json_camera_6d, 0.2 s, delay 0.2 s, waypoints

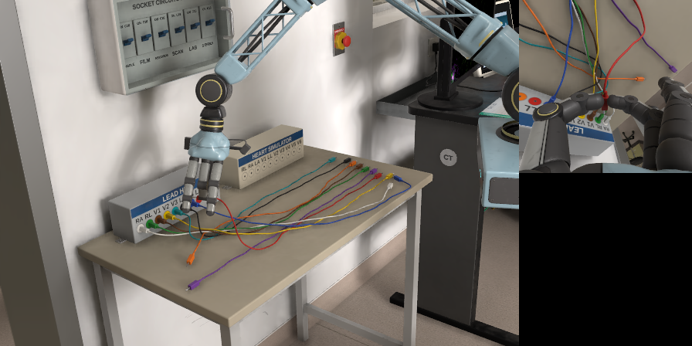R -137 64 1659, -9 97 21, -11 19 -97, 4, tips 0 -15 158, 30 97 175, 0 13 159, -30 95 176. Base. Camera 799, -6 -92 -38
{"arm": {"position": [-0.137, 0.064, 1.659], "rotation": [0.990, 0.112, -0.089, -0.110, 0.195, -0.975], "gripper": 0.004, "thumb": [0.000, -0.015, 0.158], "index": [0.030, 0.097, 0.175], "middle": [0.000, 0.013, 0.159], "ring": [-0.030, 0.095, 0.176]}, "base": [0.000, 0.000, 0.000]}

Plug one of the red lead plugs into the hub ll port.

{"arm": {"position": [-0.124, 0.061, 1.764], "rotation": [0.885, 0.225, -0.408, -0.441, 0.118, -0.890], "gripper": 0.000, "thumb": [0.000, -0.002, 0.149], "index": [0.030, 0.095, 0.176], "middle": [0.000, -0.008, 0.147], "ring": [-0.030, 0.095, 0.176]}, "base": [0.000, 0.000, 0.000]}
